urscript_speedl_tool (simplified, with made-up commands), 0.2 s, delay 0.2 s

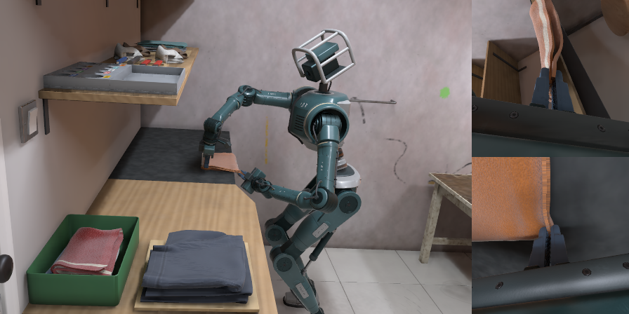R -93 684 1967, -10 96 25, 4 25 -97, 4. L 76 721 1969, -52 0 85, -58 74 -35, 6. Base. Camera 1516, 2 31 95, 100 -6 0

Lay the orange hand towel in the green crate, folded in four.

right: speedl(in_tool([-0.005, -0.011, -0.039, -0.07, 0.00, 0.08]), a=5)
right: rq_move(255)
left: speedl(in_tool([-0.039, -0.048, -0.013, -0.25, 0.18, 0.08]), a=5)
left: rq_move(240)
set_base([0.000, 0.000, 0.00])
